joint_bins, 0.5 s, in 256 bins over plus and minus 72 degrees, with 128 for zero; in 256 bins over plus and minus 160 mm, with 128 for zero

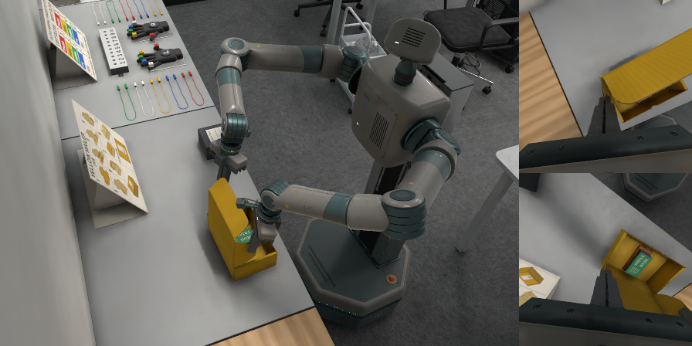R joints 97 25 -96 98 -96 78 54, 665 -64 186, 23 7 -97, -34 94 -1, 2. L joints 115 35 -124 102 97 -58 43, 667 193 184, 23 -7 -97, -34 -94 -2, 2. Torso joints 720. Base. Camera 1030 894 1427, -31 -58 -75, -90 43 4

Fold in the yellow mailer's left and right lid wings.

128 122 126 134 117 133 176 0 127 123 130 137 111 123 183 0 129 128 128 128
